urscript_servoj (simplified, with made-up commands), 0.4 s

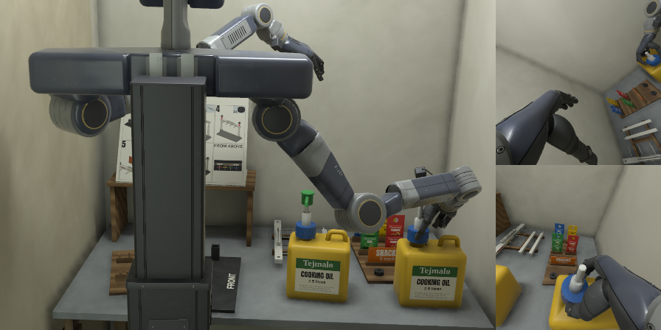R joints 89 45 -27 52 61 -83 -40, 335 -639 208, 15 38 -91, 93 -36 0, 53, tips 15 12 125, 24 79 126, 6 80 125, -10 40 66, -21 39 60. L joints -43 101 -13 16 26 -67 -40, 560 -319 582, 36 -10 -93, -14 98 -16, 96, tips 15 12 123, 21 -106 124, 4 -106 125, -13 -107 122, -28 -104 102. Torso joints 698. Base. Camera -1290 -114 859, 96 -3 -28, -2 -100 2
right: servoj([1.5545, 0.7922, -0.4678, 0.9040, 1.0624, -1.4410, -0.7019])
right: rq_move(115)
right: set_thumb([0.015, 0.012, 0.125])
right: set_index([0.024, 0.079, 0.126])
right: set_middle([0.006, 0.080, 0.125])
right: set_ring([-0.010, 0.040, 0.066])
right: set_little([-0.021, 0.039, 0.060])
left: servoj([-0.7418, 1.7567, -0.2212, 0.2728, 0.4505, -1.1727, -0.7021])
left: rq_move(0)
left: set_thumb([0.015, 0.012, 0.123])
left: set_index([0.021, -0.106, 0.124])
left: set_middle([0.004, -0.106, 0.125])
left: set_ring([-0.013, -0.107, 0.122])
left: set_little([-0.028, -0.104, 0.102])
set_torso([0.698])
set_base([0.000, 0.000, 0.0000])

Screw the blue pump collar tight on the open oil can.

right: servoj([1.5707, 0.7399, -0.4622, 0.9922, 1.0160, -1.3990, -0.5945])
right: rq_move(158)
right: set_thumb([0.016, 0.015, 0.125])
right: set_index([0.024, 0.076, 0.126])
right: set_middle([0.006, 0.076, 0.125])
left: servoj([-0.7407, 1.7546, -0.2211, 0.2783, 0.4506, -1.1753, -0.7012])
set_base([0.000, 0.000, 0.0001])
